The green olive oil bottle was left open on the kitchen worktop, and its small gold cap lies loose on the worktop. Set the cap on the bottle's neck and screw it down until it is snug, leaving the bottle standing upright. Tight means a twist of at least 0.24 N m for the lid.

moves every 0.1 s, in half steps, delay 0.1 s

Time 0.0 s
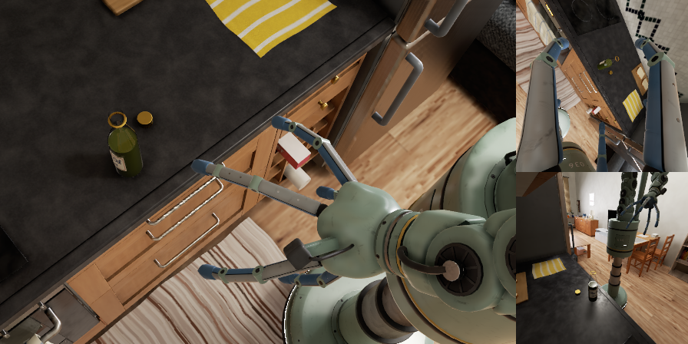C566 R518664307445573541561502579182t500400692i595469692m559581692r441581692l405469692e580563297

hold
R501508509498506497500t500506500i494502500m497495500r503495500l506502500
R501520522494518492500t500512500i489504500m493491500r507491500l511504500
R496534540491530487500t500511500i489503500m493491500r507491500l511503500
R492544555488540484500t500508500i490503500m494491500r506491500l510503500
R486550569487548485500t500505500i490503500m494491500r506491500l510503500
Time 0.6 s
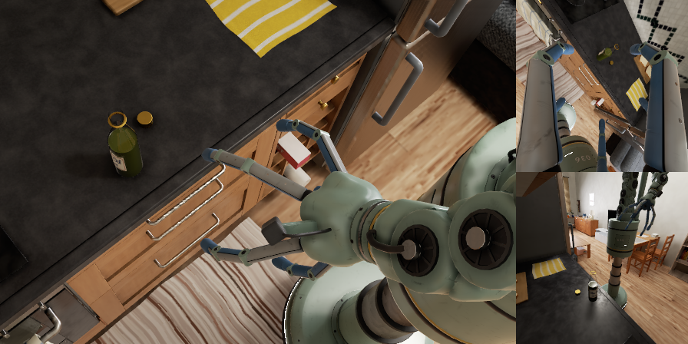C566 R518671315461580546576500565159t500413692i581474692m550569692r450569692l419474692e570566301

R481558583488554487500t500505500i490503500m494491500r506491500l510503500
R472560591486556490500t500506500i490503500m494491500r506491500l510503500
R470560593482556496500t500508500i490503500m494491500r506491500l510503500
R468558592481556501500t500508500i489503500m494491500r506491500l511503500
R465556592480554507500t500509500i489503500m493491500r507491500l511503500
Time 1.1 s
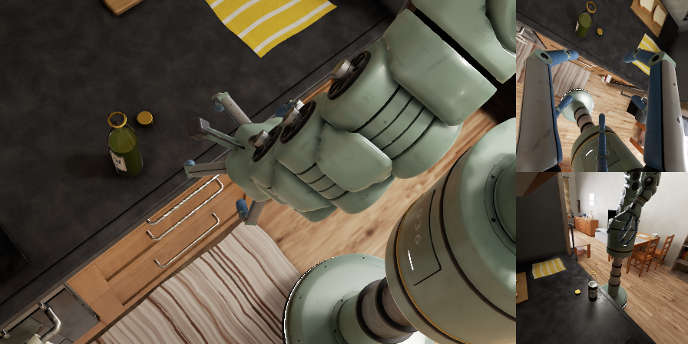C566 R514687338494590544598498517128t500425692i565479692m540555692r460555692l435479692e548577320

R463558593478550511500t500509500i489503500m493491500r507491500l511503500e470552603
R463556596478550514500t500509500i489504500m493491500r507491500l511504500
R464558594477548516500t500509500i489504500m493491500r507491500l511504500
R464558590480546520500t500509500i490503500m494492500r506492500l510503500
R465560589482544520500t500510500i495502500m497496500r503496500l505502500
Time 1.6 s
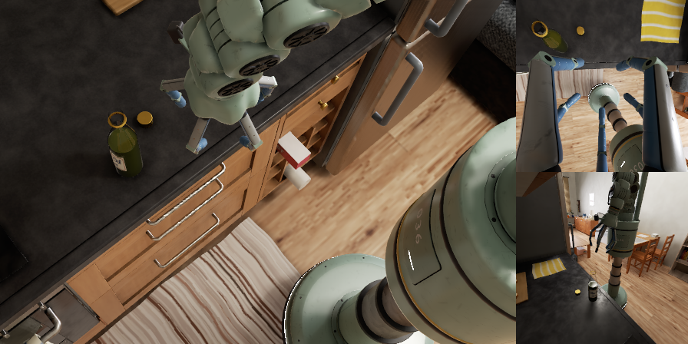C566 R505704362502597523595505470093t500440692i547485692m529540692r471540692l453485692e542593346

R462562588484540522500t500510500i497501500m498497500r502497500l503501500e491556560
R456564583488536521500t500500499i498501500l502501500e475554545
R451566579492532520500t500509498i484505497m490486497r510486497l516505497e467556533
R444570570497528520500t500504500i500500499m500500499r500500499l500500499e459562522
R443574561500522520500t500505500i504499500m502503500r498503500l496499500
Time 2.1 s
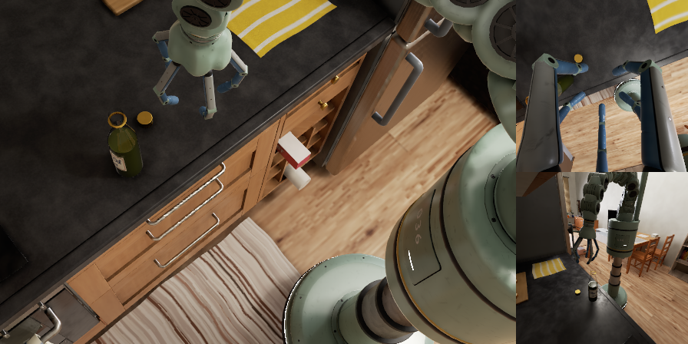C566 R493722382493599511579512439069t500453691i536488690m522531690r478531690l464488690e534609357

R433576551502516520500t500501501e453574514
R430578536504512517500e449568514
R433576513503506515500e454566508
R444568494500502514500e466558504
R458552483501500512500e480540502
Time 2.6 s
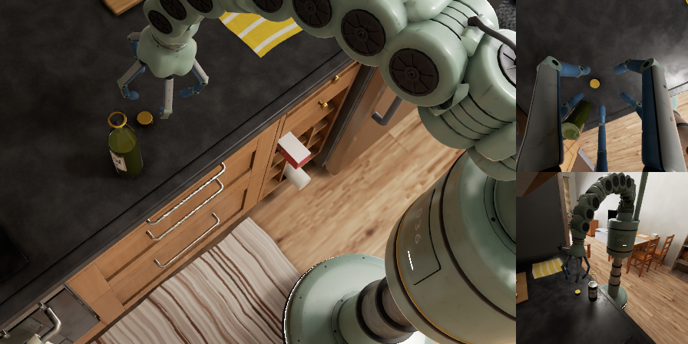C566 R475742389483598512570520432079t500454692i544486691m527537691r473537691l456486691e520628359

R468536486500500510500e486526505
R481522487
R493510490
hold
R499500498
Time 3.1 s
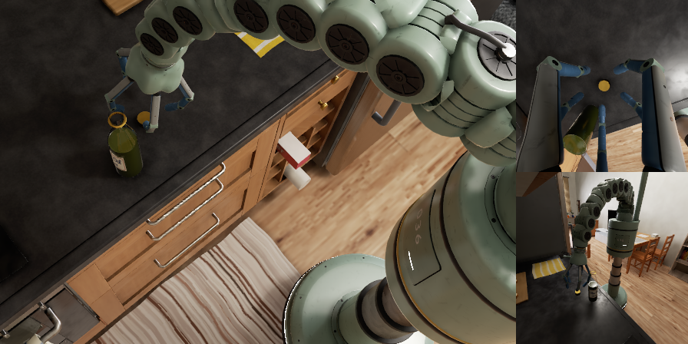C566 R471747387479597512569523432079t500454692i544486691m527537691r473537691l456486691e518633359

hold
hold
hold
R499500498
hold
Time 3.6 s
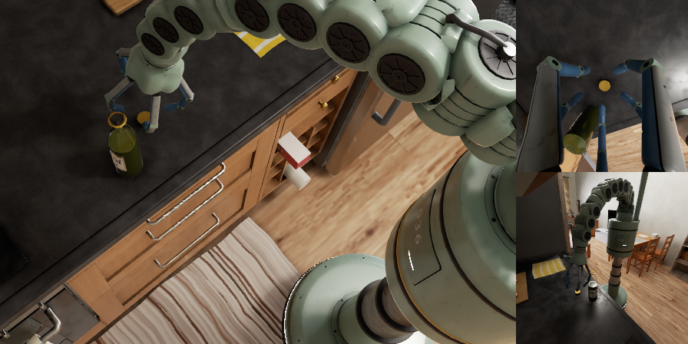C566 R471747387479597512569523432079t500454692i544486691m527537691r473537691l456486691e518633359

hold
Rt500501500
R498510501498496494500t500506500i495502500m497495500r503495500l505502500
R496520498493494487500t500512500i489503500m493491500r507491500l511503500
R495530496493492483500t500512500i489504500m493491500r507491500l511504500
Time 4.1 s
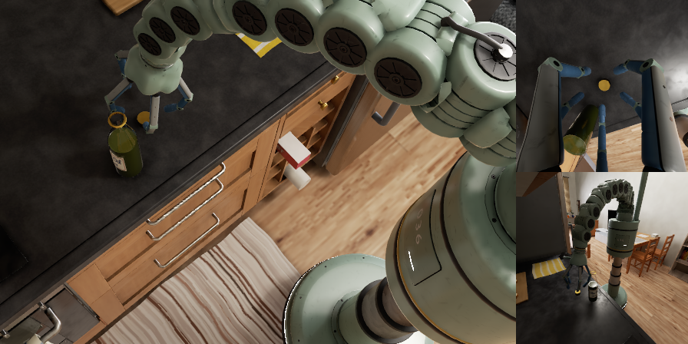C566 R470749387483598509572519433067t500461692i539487691m524532691r476532691l461487691e516636360

R497536495492492481500t500505499i495502499m497495499r503495499l505502499
R495536493492492486500t500516495i479507494m487482494r513482494l521507494
R497536495495494489500t500501500i499500500m500499500r500499500l501500500e500564527
R498530497497496492500t500511498i487504497m492489497r508489497l513504497
R499524498497498495500t500493502i509497503m506508503r494508503l491497503
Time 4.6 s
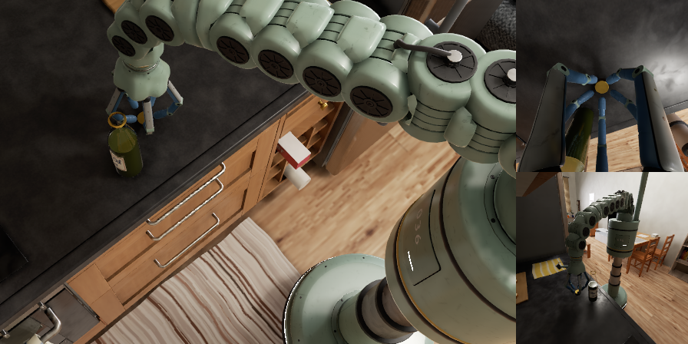C566 R470758385496600503578505437039t500474690i524492689m515521689r485521689l475492689e514653362

R500518497
R498510501t500492502i509497503l491497503
hold
R500504500
hold
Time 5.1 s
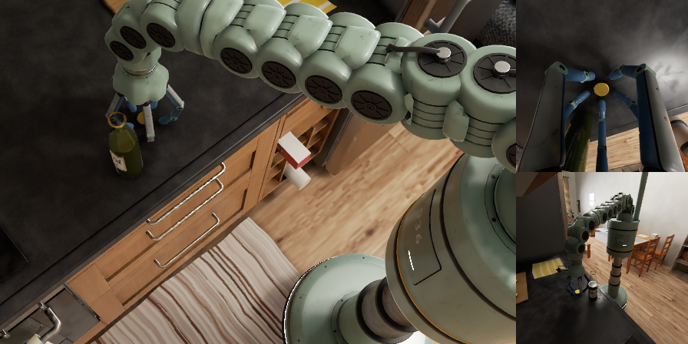C566 R470761385497600502578504437052t500468691i531490692m519526691r481526691l469490692e514658363

hold
hold
R499500498
Rt500504500i495502500m498497500r502497500l505502500
R498500501
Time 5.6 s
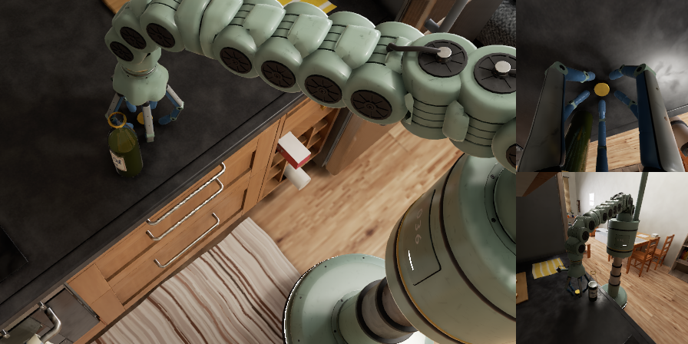C566 R470761385497600502578504437051t500469691i530490692m519526691r481526691l470490692e514658363

Rt500504500i495502500m498497500r502497500l505502500
R498500501t500504500i495502500m498497500r502497500l505502500
Rt500504500i495502500m498497500r502497500l505502500
Rt500504500i495502500m498497500r502497500l505502500
Rt500504500i495502500m498497500r502497500l505502500
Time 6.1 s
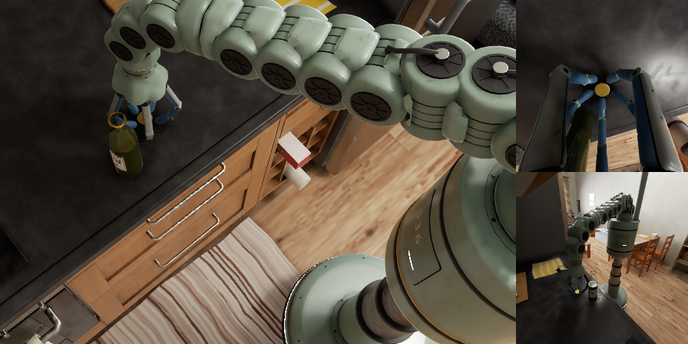C566 R470761385497600502578504437038t500476691i521493692m515521691r485521691l479493692e514659363

Rt500504500i495502500m498497500r502497500l505502500
Rt500504500i495502500m498497500r502497500l505502500
Rt500504501i499500500m498497501r502497501l501500500
Rt500504500m498497500r502497500
Rt500501500m497496500r503496500
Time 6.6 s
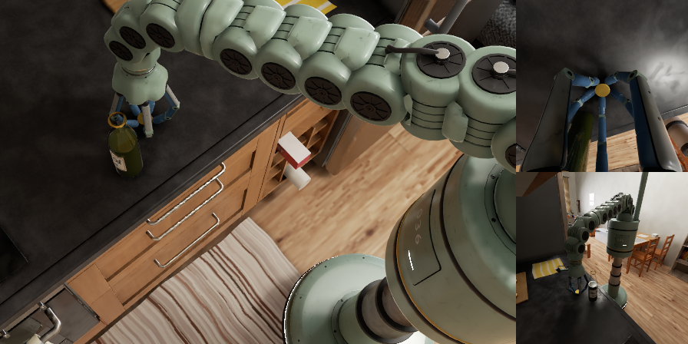C566 R470761385497600502578504437028t500482692i519494692m512517692r488517692l481494692e514659363

R500490500t500507497i489504496m495492497r505493497l511504496
R500470500t500521491i470510487m484477488r516477488l529510487
R500444500t500534483i455514475m474464476r526464476l544514475
R500426497500498500500t500536481i451516470m471460472r529460472l548516471
R498414494501498504500t500535482
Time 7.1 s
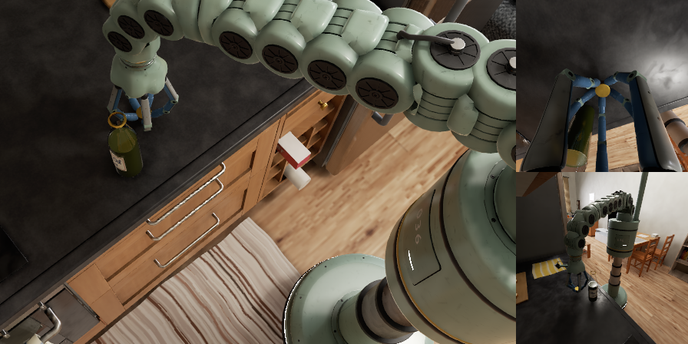C566 R470750385496600502578505438023t500485690i516495691m511516691r489515691l484495691e514645363

R497412492504498509500l546515473
R499414491507498513500m471459472e530402501
R498410487508496519500e542400490
R504400485512494523500e550392467
R508414487510496517500e540414459
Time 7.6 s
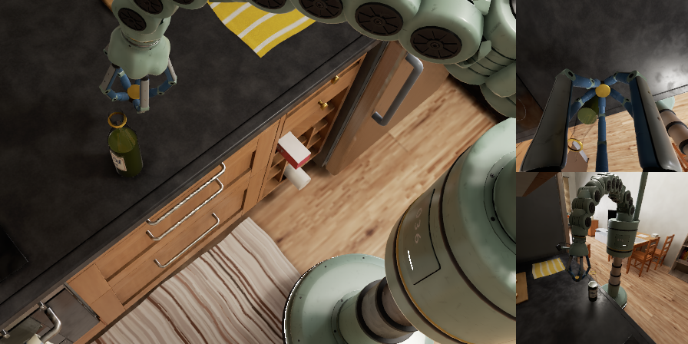C566 R469726382480597510578522441023t500485690i516495691m511516691r489515691l484495691e522616358

R500446490505496511500
R496464491502496506500
R496462491502498506500e515474480
R496460488502498506500e526486479
R497464490502496506500e534494478
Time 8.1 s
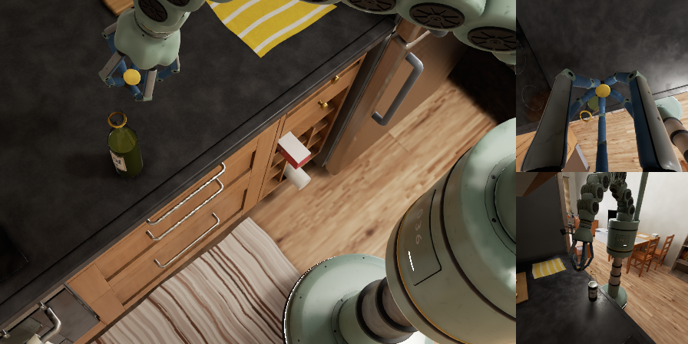C566 R468713380471595514577532444023t500485690i516495691m511516691r489515691l485495691e527606350

R496460473498494497500e521490488
R489442454492490486500e498480504
R479444451488488477500e477488524
R478464459485492472500e457516540
R485490469486496470500e449546539
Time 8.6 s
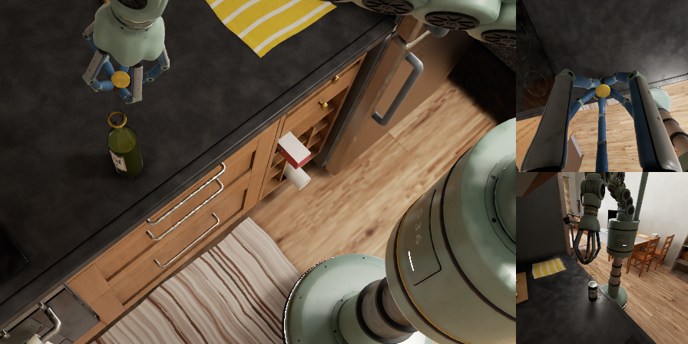C566 R465701369484598507584517449023t500485690i516495691m511516691r489515691l485495691e525605351

R488506477490498475500
R492514479493500483500
R494518477495500489500
R497514482t500534483i452517471m471459471r530461473
R500508493i452517471r530461473
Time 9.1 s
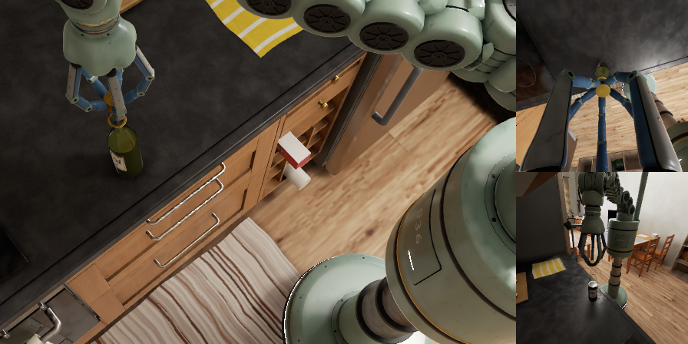C566 R464704362498600501586503449023t500485690i516495691m511516691r489515691l485495691e516617353

Ri452517471m471459471r530461473
R500500500499500498500i452517471m471459471r530461473
Ri452517470r530461472
Ri452517470r530461472
R500500500i452517471m471459471r530462473l545515474
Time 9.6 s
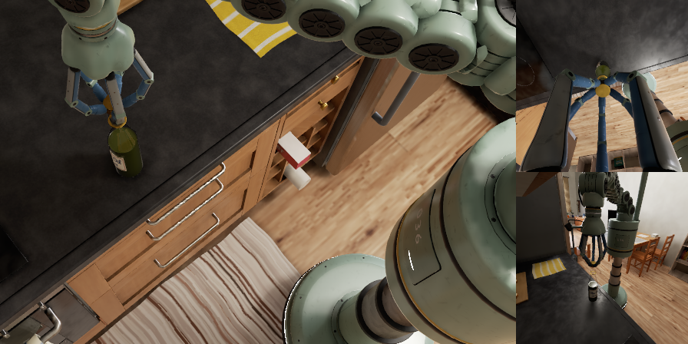C566 R464704362498600500586502449023t500485690i516495691m511515691r489515691l485495691e516617353

Ri452517471m471459471r530462473l545515474
R500504500i452517471m471459471r530462473l545515474
R502512499i452517470m471459470r530462472
R500520497t500533483i452517470m471459470r530462472
R500522497i452517471m471459471r530462473l545515474
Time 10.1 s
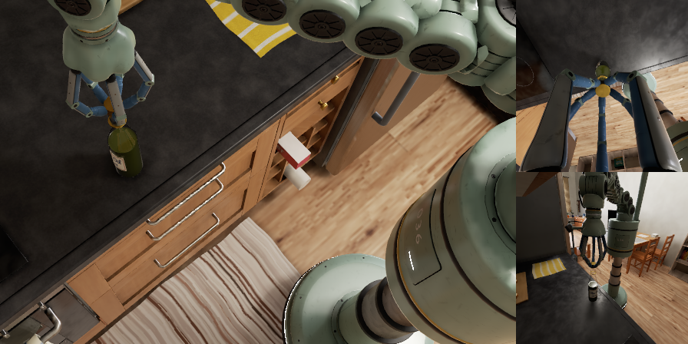C566 R464706361498600500586502449023t500484690i516495691m511515691r489515690l484495691e516619353

R500522497i452517471r530462473l545516474
R500522500i452517471r530462473l545516474
R500522500i452517471m471459471r530462473l545516474
R500518500i452517471m471459471r530462473l545516474
R502514499i452517471m471459471r530462473l545516474
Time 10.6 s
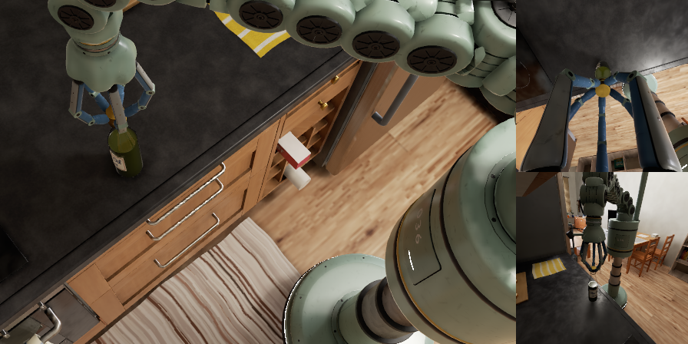C566 R464712361498600500586502449023t500484690i516495691m511515691r489515690l484495691e515621353

Ri452517471m471459471r531462473l545516474
Ri452518471m471459471r531462473l545516474
Ri452518471m471459471r531462473l545516474
Ri452518471m471459471r531462473l545516474
R500506500500506500500i452518471m471459471r531462473l545516474
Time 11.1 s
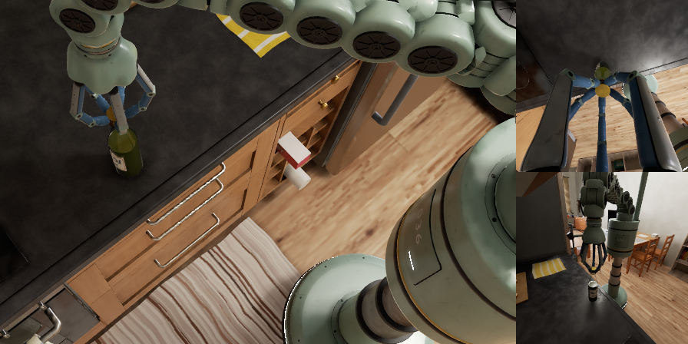C566 R464712361498600501586502449023t500484690i516495691m511515691r489515690l484495691e515622353

R502510499499530498500i452518471m471459471r531462473l545516474
R502512499498558497500i452518471m471459471r531462473l545516474
R502512499498584497500t500533484i452518471m471459471r531462473l545516474
R503512500499600498500i452518471m471459471r531462473l545516474
R503512500499608498500i452518471m471459471r531462473l545516474
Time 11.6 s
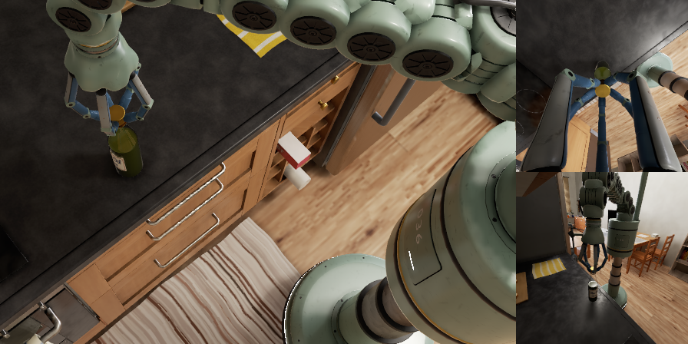C566 R464712361499600500545500411023t500484690i516495691m511515691r489515690l484495691e513619351

R503512500500610500500i453518471m471459471r531462473l545516474
R502514499500610500500i453518471m471459471r531462473l545516474
R503514498499610498500i453518471m471459471r531462473l545516474
R502512499499610498500i453518471m471459471r531462472l545516474
R502514499499608498500i453518471m471459471r531462472l545516474
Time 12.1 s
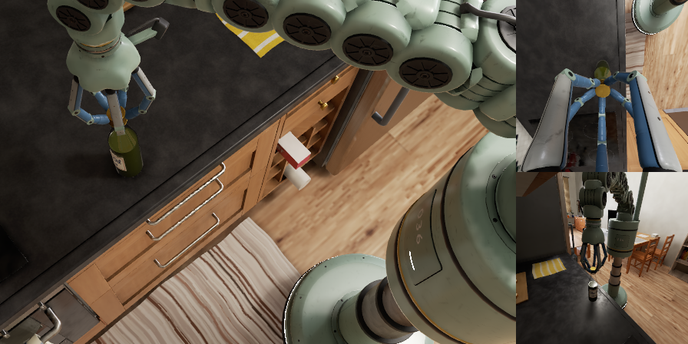C566 R465712362499600500448499415023t500485690i516495691m511515691r489515690l484495691e511615348

R503514498499608498500i453518471m471459471r531462472l545516474
R503514498500610497500i453518471m471459471r531462472l545516474
R502514499500610497500i453518472m471459471r531462473l545516475
R502514499500610500500i453518471m471459471r531462473l545516475
R502514499500610500500i453518471m471459471r531462473l544516475
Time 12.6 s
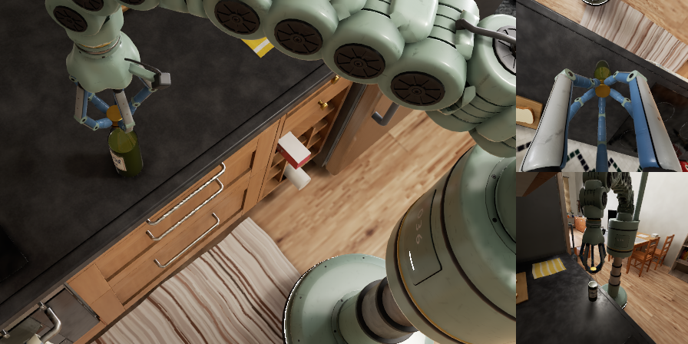C566 R465713361499600500400499497023t500485690i516495691m511515691r489515690l484495691e510614346

R503514498499610498500i453518471m471458471r531462473l544516475
R502514499499610498500i453518471m471458471r531462472l544516475
R502514499500610500500i453518471m471458471r531462472l544516475
R502514499502610499500i453518471m471458470r531462472l544516475
R502514499500608497500i453518471m471458470r531462472l544516475
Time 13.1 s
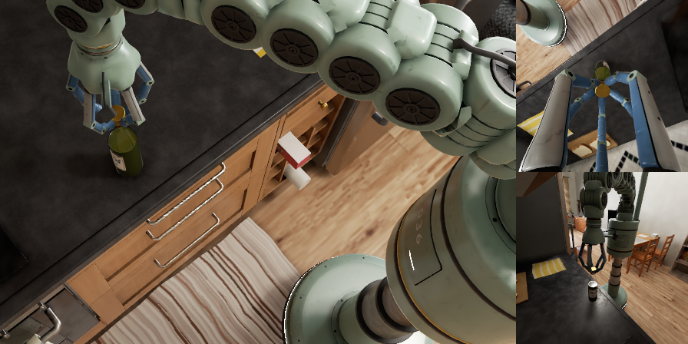C566 R465713361499600500444500583023t500485690i516495691m511515691r489515690l484495691e510615343

R500516500499608498500i453518471m471458470r531462472l544516475
R503518500500606500500i453518471m471458470r531462472l544516475
R504518499502592499500i453518471m471458470r531462472l544516475
R503520500500570497500t500535482m471460473r528461473l547515472
R503518500500538497500
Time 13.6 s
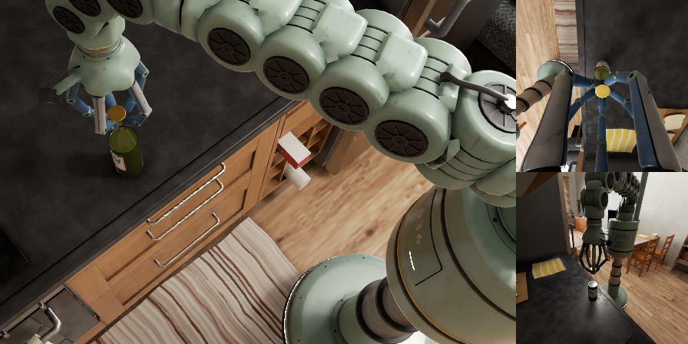C566 R465713361499600500526500597023t500485690i516495691m511515691r489515690l485495691e510620339

hold
hold
R502518499499502498500
hold
hold
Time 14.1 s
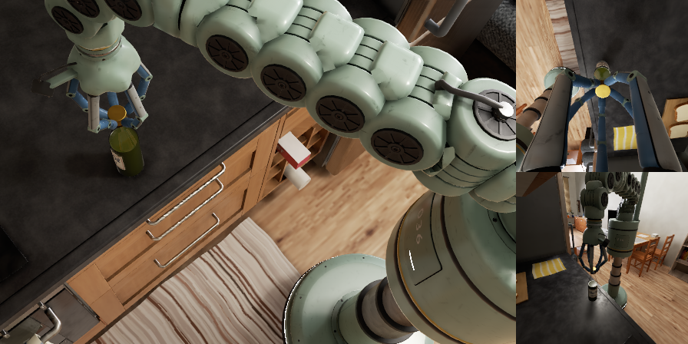C566 R465713361499600500532500595023t500485690i516495691m511515691r489515690l485495690e510620339

R502510499t500525488i465511482m479471483r521471483l534511482
R502502499t500507497i489504496m493491496r506491496l511503496
R500502500t500499500i501500500m500500501r500501500l499500500
R500502500500496500500t500499500m500501500
R500498500500470500500t500499500i501500500m501501500r499501500l499500500
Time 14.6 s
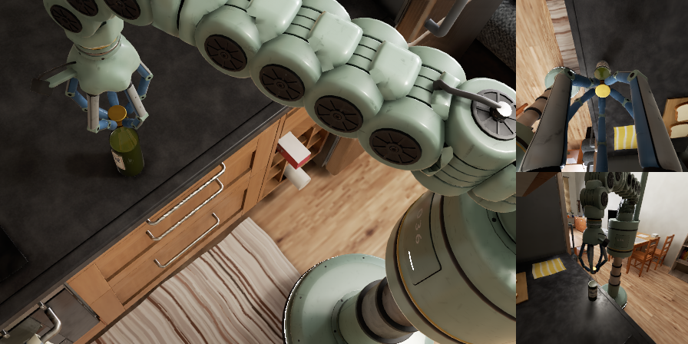C566 R465713361500600500531500595027t500482691i519494691m513517692r488517691l482494691e510620339

R498494501500440500500t500498500i501500500m501501500r499501500l499500500
R497490502500418500500t500493500i506498500m503504500r497505500l493498500
R497488502500416500500t500491501i509497500m505506500r495507500l490497500
R498492501500446500500i507498500m503504500r497505500l493498500
Ri503499500
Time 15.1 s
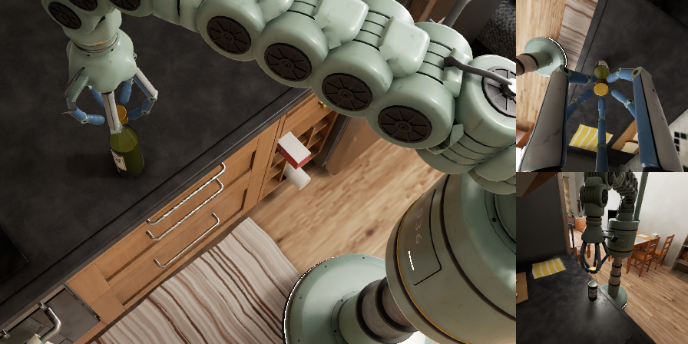C566 R464711361500600500471499596044t500473691i527491692m517523692r483523691l473491691e510616341

Rt500499500
Rt500499500
hold
hold
R501502502
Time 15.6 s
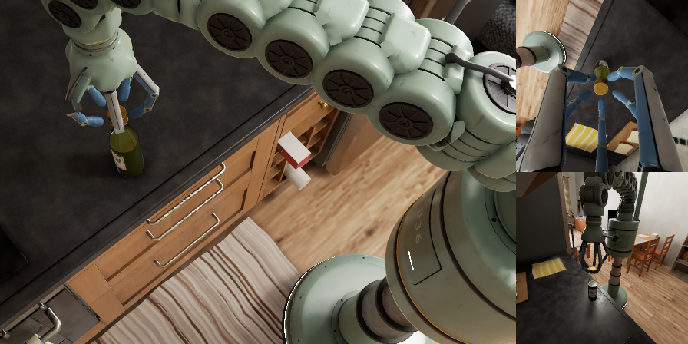C566 R465711361500600500470500595045t500472692i527491692m517523692r483523691l473491691e510616341

hold
hold
hold
R502500499t500505500i495502500m497496500r502497500l504501500
R503500498
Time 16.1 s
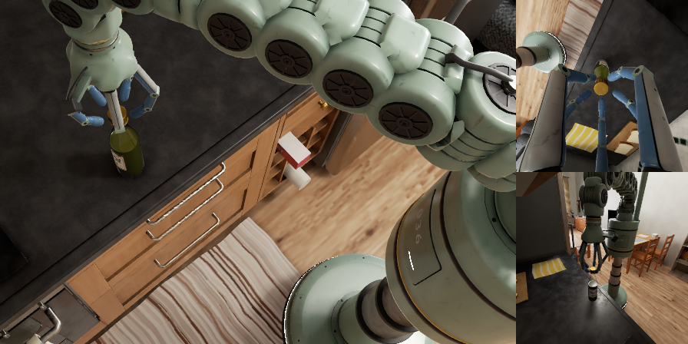C566 R465711361500600500470500595043t500473692i526491692m516522692r483523691l474492691e510616342

R503500498t500505500i495502500m497496500r502497500l504501500
Rt500505500i495502500m497496500r502497500l504501500
Rt500505500i495502500m497496500r502497500l504501500
Rt500505500i495502500m497496500r502497500l504501500
Rt500505500i495502500m499499500r502497501l504501501
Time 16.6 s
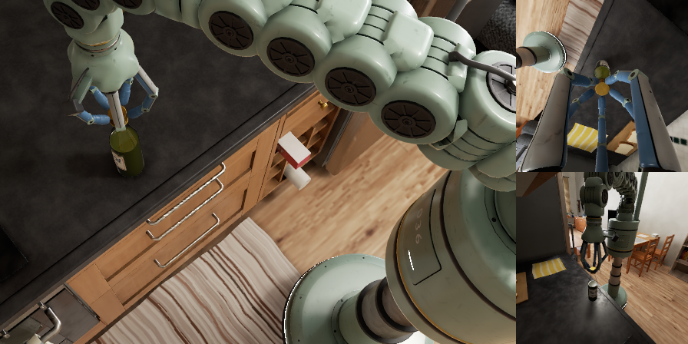C566 R465711361500600500470500595028t500481692i518494692m512517692r487518691l480494691e510615341

R500500500500506500500t500500499i499500500r502497501l504501501
R500502500500538500500t500502499i497501499m498497499r501499500l501500500
R501508502500574500500t500515494i479507491m486481491r512484492l518506491
R506534501500598500500t500528488i462512480m477468481r521471482l535511481
R509554499500608500500t500535482i453515472m471459472r528462473l545514473
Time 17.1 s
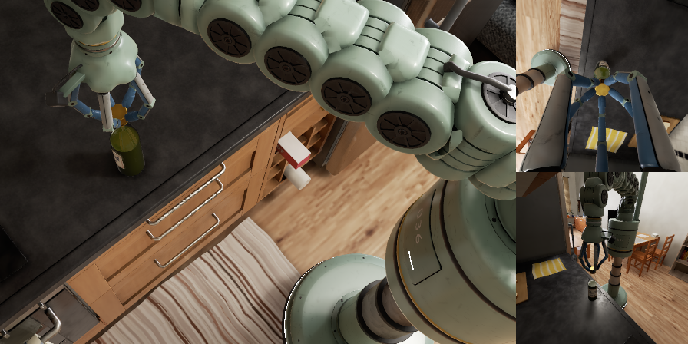C566 R465712361499600500516500599024t500484691i516495691m511516691r489516691l484495690e510618340

R507550500499612498500t500536482i452516471m470458471r528461473l545515474
R496504501500500500500t500534483r528461475
R493502500500462500500m470459473
Ri454515473
hold
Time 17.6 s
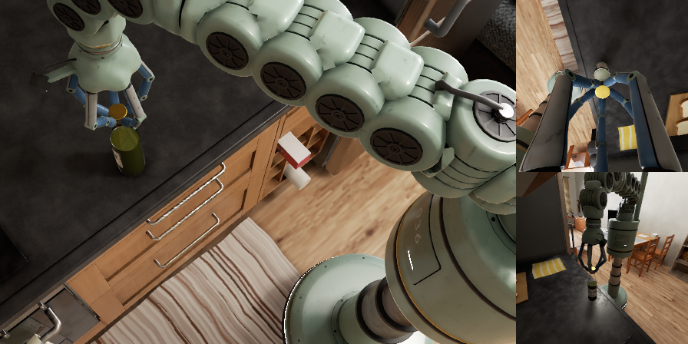C566 R465713361498600500540501592023t500486690i515495690m511515691r488516690l484495690e510620339

R497506500
hold
R499502498
hold
R499500498t500526488i464512481m477468481r522469482l535511482
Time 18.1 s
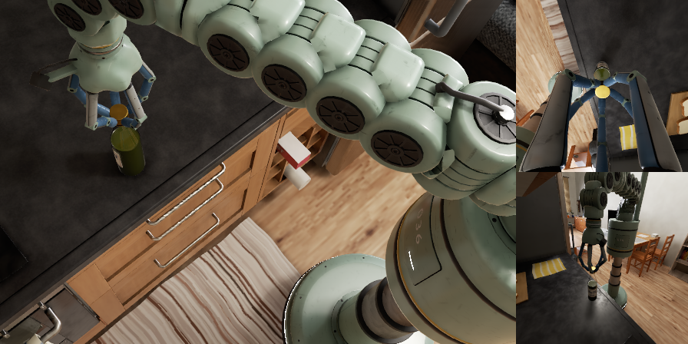C566 R465713361499600500540501592023t500486690i515495690m511515691r488516690l484495690e510620339

R500498500t500509496i487504495m492488495r508489495l513504495
R497496500t500499500i501500500m500500501r500500501l499500500
R498496501t500499500m501501500r499501500
R500496500500494500500t500499500i501500500r499501500l499500500
R500492500502464499500t500499499i501500499m501501499r499501499l499500499
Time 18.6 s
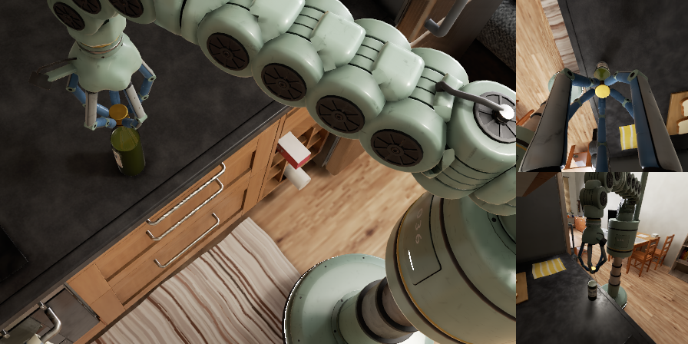C566 R465712361499600500538501592029t500483691i517494691m513518691r487518691l481494691e510620339

R498488501502432499500t500494500i506498500m503504500r497504500l495498500
R500486503500412497500t500490501i509497501m504506500r495507501l491497501
R501488502499408498500m503504500r496505501l493498501
R501494502500440500500r499502501l497499501
R503498500500478500500r501498500
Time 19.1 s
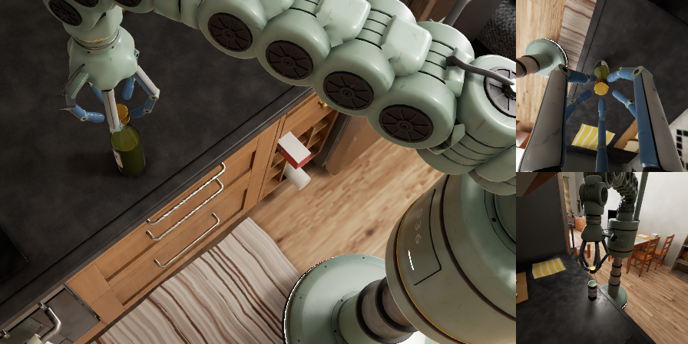C566 R465709362499600501473499596045t500473691i526491691m517523691r482525691l473491691e510614341

Rt500499500
hold
Rt500502500i497501500m499498500r502498500l503501500
R502502499t500508500i492503500m496494500r505494500l508503500
R503506500t500511500i489503500m493491500r507491500l511503500
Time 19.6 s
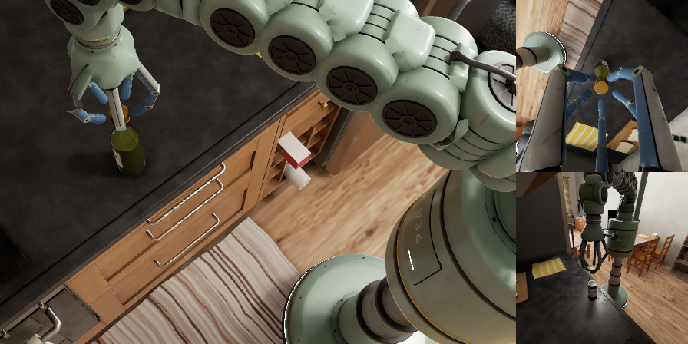C566 R465710361500600500471500596038t500475691i523492692m515521691r485521691l477492692e510614342

Rt500503499i494502498m497496498r504495498l506502498
Rt500514494i479507491m487482492r513482491l521507491
Rt500509496i485505494m492489495r509488494l514505494
Rt500504500i493502498m496495499r504495499l507502498
Rt500498502i491503498m495494498r505493498l509503498
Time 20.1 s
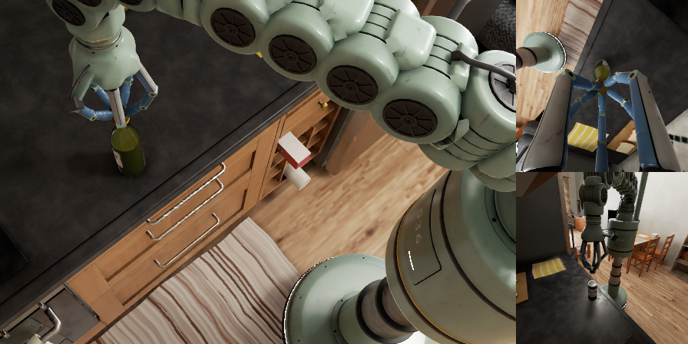C566 R466710362500600500471500596016t500490687i515495690m509513689r491513689l486495690e511614342

Rt500500501i489503497m494492497r506492497l510503497
Rt500503499i488504496m493491496r507491496l512504496
Rt500503498i486505494m492489495r508489495l513504494
Rt500503498i485505493m491488494r509488494l515505493
Rt500503499i483506493m490487494r510487494l516505493
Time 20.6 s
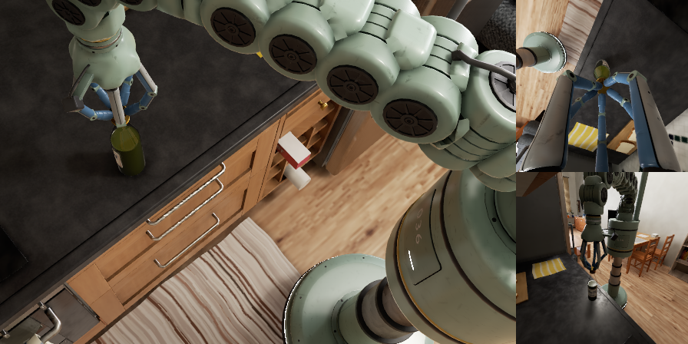C566 R466710362500600500471500596014t500492687i515495690m509513690r491513690l486495690e511614342

R500504500500504500500t500503499i482506492m490486493r511485493l518506492
R502510499500528500500t500503499i480506491m489484492r512484492l519506491
R502520499500554500500t500503498i479507490m488483491r513483491l521507490
R505542497499582498500t500503499i477507490m487482491r513482491l523507490
R508562497499604498500t500503499i476508489m486481490r514481490l524508490
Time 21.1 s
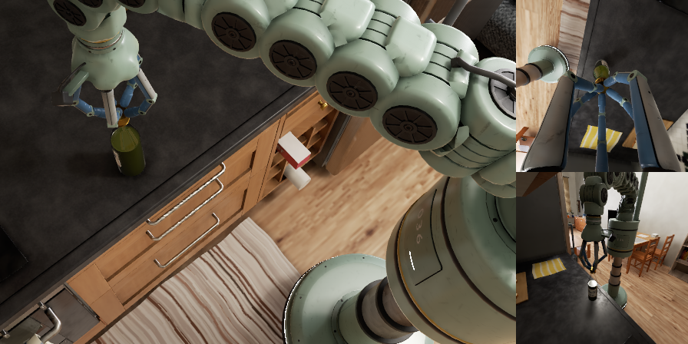C566 R465710361498600500508500600010t500497685i515495689m509512689r491512689l485495689e511616340

R496502501500500500500t500503498i474508488m486480489r515480489l526508489
R492504503500480500500t500503498i473509488m485479489r516479489l527509489
Rt500503498i471509487m484478488r516477488l529509488
Rt500503499i470510486m483477487r517476487l530510486
Rt500503499i468510484m482476485r518475485l531510485
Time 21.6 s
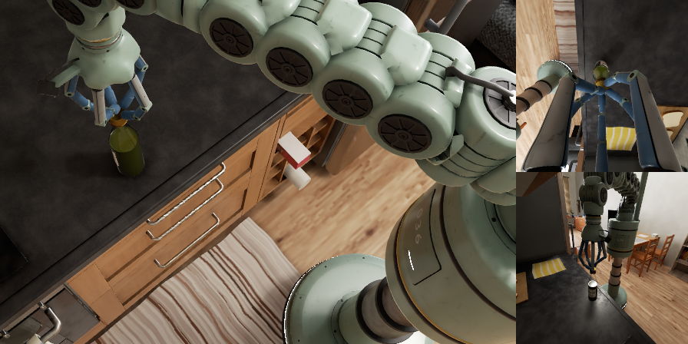C566 R465710361498600500516500599008t500502682i515495690m509512689r492512689l485495689e511616340

Rt500503499i467511483m481474484r519474484l533511484
R498504501
R500500500
Rt500477510i503499502m503504502r497504502l497499502
R497498500t500471510i509497502m507509502r493510502l490497502
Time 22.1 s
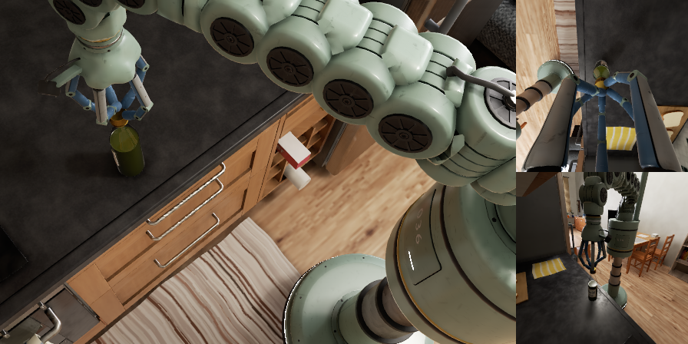C566 R465710362498600500516500599008t500498685i515495690m509512690r492512689l485495690e511616340

R498496501t500472507i517495502m512516503r488516503l483494503
R498494501t500480501i519494500m512516501r488517501l479493501
R500492500t500486500i513496500m508511500r492511500
R500488500m503505499r497505499l494498499
R500484500r499501500l499500500
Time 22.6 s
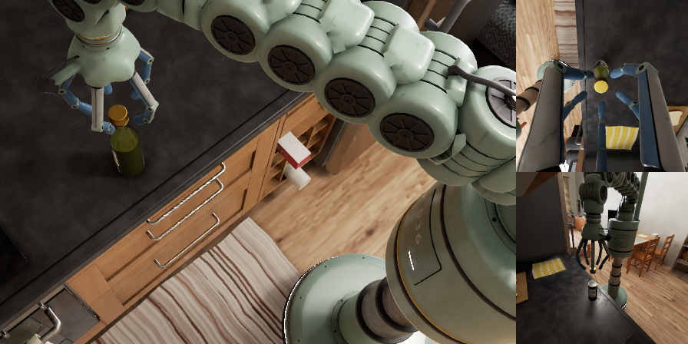C566 R465708362498600500516500599064t500462691i536488692m522531691r477531691l463488692e511615340

R504472499501498502500
R509460499502496503500
R518452497504492509500
R527458493507488513500e556420502
R532462490506486515500e569424510
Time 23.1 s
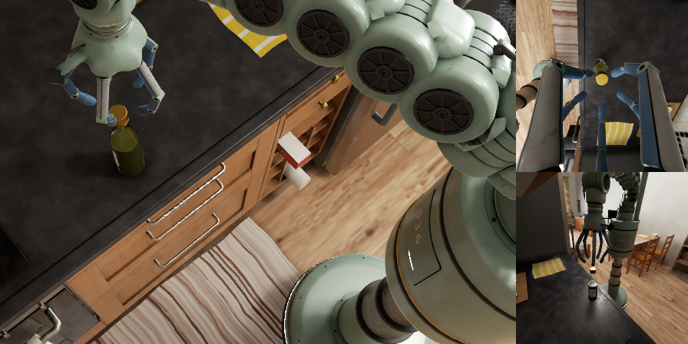C566 R468698361491600503510497599064t500462691i537488692m523531691r477531692l463488692e519600340

R533472488507484517500
R533476488507484517500
R538478485509484516500
R543480484509484516500
R548484485506486515500
